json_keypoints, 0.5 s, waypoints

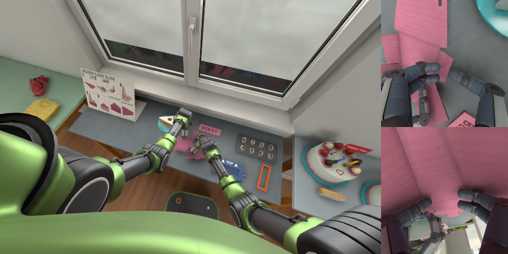R 477 90 8, 1 53 -85, -98 15 9, 44, tips 0 -31 130, 12 30 130, -12 30 130. L 545 148 6, -36 -5 -93, 92 13 -36, 14, tips 0 16 129, 12 -15 130, -12 -15 131. Base. Camera 96 14 960, 48 10 -87, 21 -98 0
{"right": {"points": [476.2, 26.0, 109.8, 508.2, 85.0, 5.4, 445.6, 94.6, 10.9], "thumb": [0.0, -30.7, 129.5], "index": [11.5, 30.0, 130.4], "middle": [-11.5, 29.9, 130.1]}, "left": {"points": [587.7, 154.1, 118.1, 560.9, 150.7, -0.1, 529.1, 146.2, 12.3], "thumb": [0.0, 16.4, 129.4], "index": [11.5, -15.5, 130.4], "middle": [-11.5, -14.9, 130.6]}, "base": [0.0, 0.0, 0.000]}

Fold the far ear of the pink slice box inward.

{"right": {"points": [474.9, 25.3, 99.9, 506.8, 83.6, -5.9, 438.3, 94.0, 2.2], "thumb": [0.0, -36.8, 133.2], "index": [11.5, 29.5, 131.1], "middle": [-11.5, 30.2, 130.2]}, "left": {"points": [580.8, 154.5, 115.4, 554.1, 151.1, -2.8, 522.4, 146.6, 9.5], "thumb": [0.0, 16.5, 129.4], "index": [11.5, -14.7, 130.8], "middle": [-11.5, -15.2, 130.8]}, "base": [0.0, 0.1, 0.000]}
